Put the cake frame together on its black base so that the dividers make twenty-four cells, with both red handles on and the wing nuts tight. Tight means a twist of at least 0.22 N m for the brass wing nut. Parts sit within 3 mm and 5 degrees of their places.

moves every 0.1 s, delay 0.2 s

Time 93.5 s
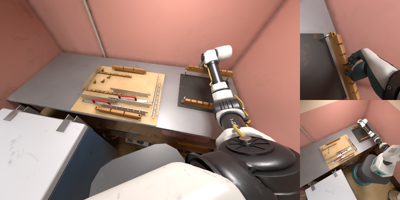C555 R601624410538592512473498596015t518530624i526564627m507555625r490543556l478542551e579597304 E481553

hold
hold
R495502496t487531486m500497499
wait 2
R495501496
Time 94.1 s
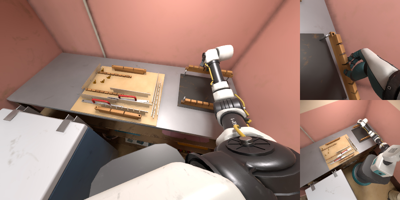C555 R602623410537592512473499596015t520530624i528564627m506554625r490543556l478542551e579596304 E481553

R495500496
R495499497498495502500
R496500497497495503500
R496500497496494503500
R497500497
R497500497497494503500
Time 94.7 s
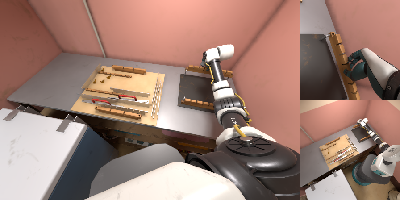C555 R602623410536593511472500596015t520530624i528564627m506554625r490543556l478542551e579596305 E481553

R497500497496494503500
R497500497496494503500
R497500497497494503500i491472488
hold
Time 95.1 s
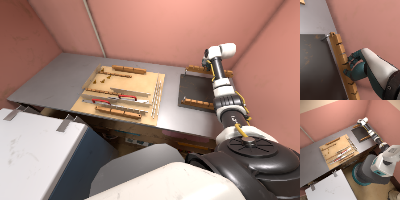C555 R602623410534594509470502595015t521530624i528564627m506554625r490543556l478542551e579594307 E481553

hold
hold
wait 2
R498500497498494503500
R499500497497492505500
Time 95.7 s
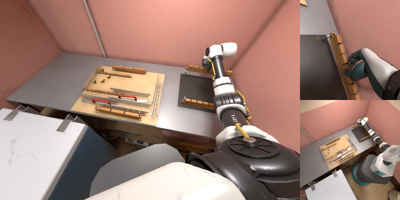C555 R602624410532594508468503595015t521530624i527564627m506553625r490543556l478542551e579592308 E481553

R498501498
R497502498
R496502497
R495502495499495502500
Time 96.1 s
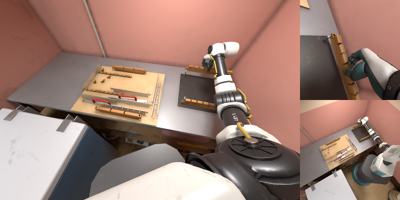C555 R603624411529595507465503594015t521530624i527565627m506553624r490543556l478542551e579590309 E481553

R496503494
R498503493
R499503494
R499504496t486532486m500497498
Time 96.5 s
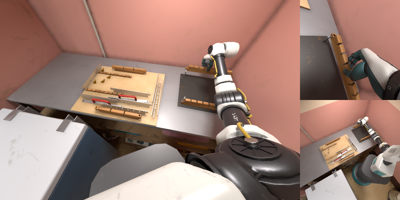C555 R602624410528596508464503593015t521530624i527565627m506553624r490543556l478542551e579591309 E481553

R499504497
R498504498
R497504498
R496504497
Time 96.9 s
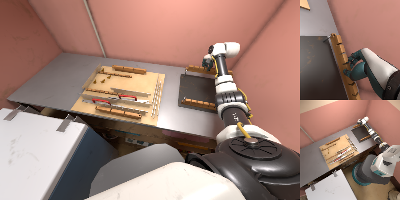C555 R603624411528596508464503593015t521530624i527565627m506553624r490543556l478542551e579590309 E481553

R496504495
R496504494
R497505495
R498506496
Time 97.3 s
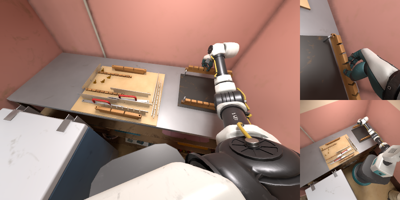C555 R603624411528596508464503593015t521530624i527565627m506553624r490543556l478542551e579590310 E481553

hold
hold
hold
hold
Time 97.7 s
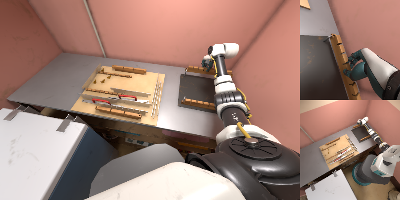C555 R603625411528596508464503593015t521530624i527565627m506553624r490543556l478542551e579590309 E481553

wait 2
R498498496
R498492496
R498486496
R498481495
R498479494
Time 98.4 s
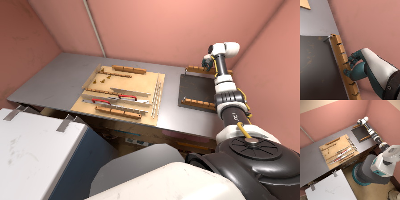C555 R602624410527596507464503593015t521530624i527565627m506553624r490543556l478542551e578590309 E481553

R499480494499497500500
R499482491
R499485487
R498490481
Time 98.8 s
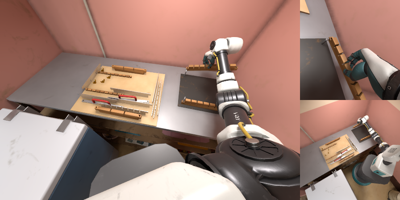C555 R602617410528596508464503593015t521530624i527565627m506553624r490543556l478542551e580589309 E481553

R497494477
R496497474
R496497473
R495497473m500500501
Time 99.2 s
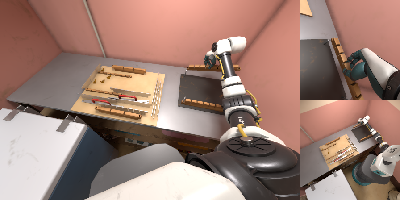C555 R601615404528596509464502593015t525530624i527567628m506552623r490543556l478542551e586590303 E481553

R494496477t490530486i491471486m500492496
R496497487t513522493i495489494m497476488
R498498495t521521495i496490495m496473486
Rt524525492i499495499m494478488
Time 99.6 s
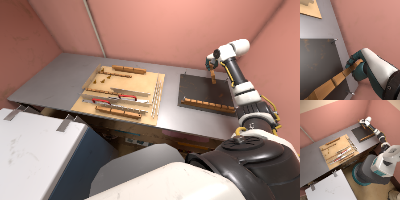C555 R599614396528596508462504592000t493540618i522544620m509563628r490543556l478542551e597589295 E481553

Rt524527491m494478489
hold
Ri496490495m498476487
R499497498500501500500t520530489i495487494
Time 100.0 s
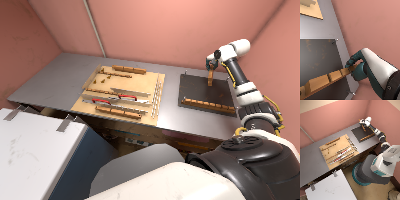C555 R599615395527596507461504592003t496537620i524547623m506561628r490543556l478542551e598588293 E481553

hold
R499498499
hold
Rt519530490i495487493m497476488
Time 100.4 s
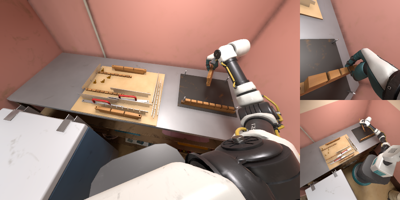C555 R599615395527596507462504592003t496536620i523547624m507561628r490543556l478542551e598588293 E481553

hold
R499497498501501500500
R500497495504507501500
R500497492508514502500t523530489i496492496m493473487
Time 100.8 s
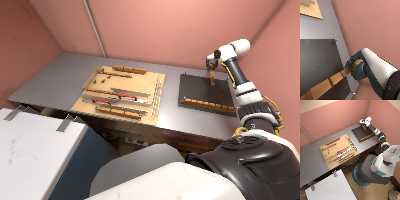C555 R599615395527596507462504592000t495539620i523544623m511561629r490543556l478542551e598588293 E481553

R500498489509518503500
R499498489509518503500
R499498490509518503500
R498498490509518503500t522530488m494472484
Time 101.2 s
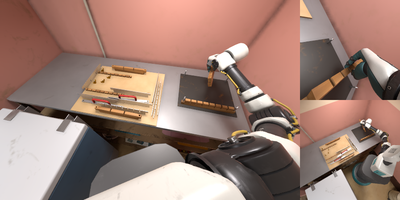C555 R599615393525596511481494598000t495540620i525544623m511562630r490543556l478542551e604585287 E481553

R498498490509518504500
R499498490509518504500i494489495m494471484
R499498490510519504500
R499498490509518503500i494487494
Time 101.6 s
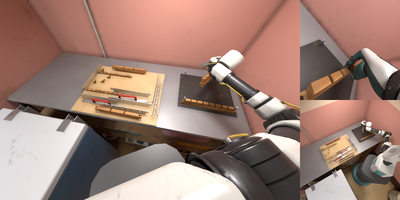C555 R599615389524596517506481598000t495540620i525545623m509562630r490543556l478542551e610580280 E481553

R499499490509518503500
R499499491509518503500
R498499491509519503500t525531489i497491494m495474485
R498500491508518503500
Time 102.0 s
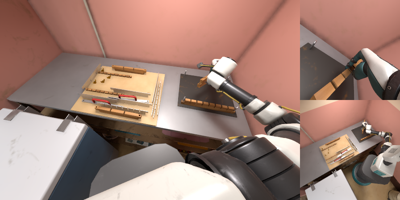C555 R599615386525594523532469590000t492540619i521543623m509560629r490543556l478542551e610581277 E481553

R499504492507514502500
R499508494505510501500i497493496
R499513497
R499517499
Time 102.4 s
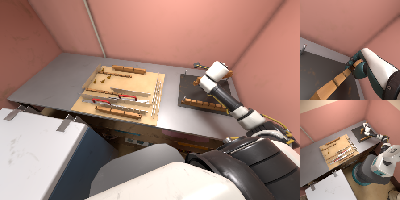C555 R599616383527592528552462576000t492541619i523542622m509560630r490543556l478542551e604595276 E481553

R499518499500500500500
R499517499
R499517499
R499517500
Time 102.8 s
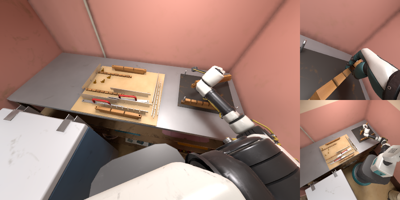C555 R599625383527592528555461574000t492541619i522543623m509560630r490543556l478542551e597603274 E481553

R499517500
R499515499
R499509499
hold
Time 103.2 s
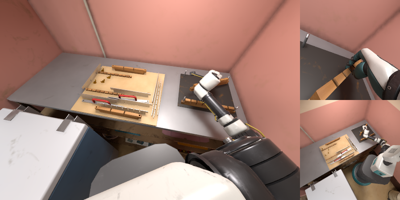C555 R599632383527592528555461574000t492541619i522543623m509560630r490543556l478542551e594607273 E481553

R499498499
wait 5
R495500497501500499500
R492501495503500499500
R490503493504500499500
